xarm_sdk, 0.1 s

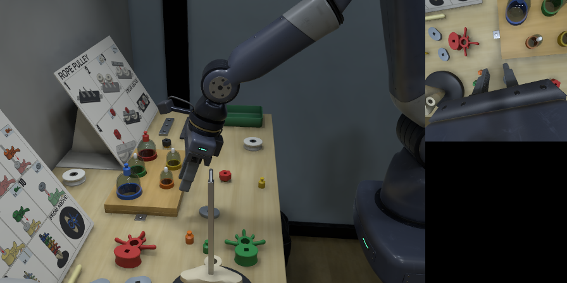R 550 50 108, 32 5 -95, 19 -98 1, 33. Base. Camera 424 756 558, 9 -89 -45, -100 -10 0
arm.set_servo_cartesian([550.1, 50.4, 108.1, 179.2, -18.7, 11.1])
arm.set_gripper_position(254)
base.move(0.0, 0.0, 0.0)

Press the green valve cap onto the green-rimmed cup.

arm.set_servo_cartesian([523.9, 96.4, 99.0, 179.7, -18.6, 15.6])
base.move(0.1, 0.0, 0.0)
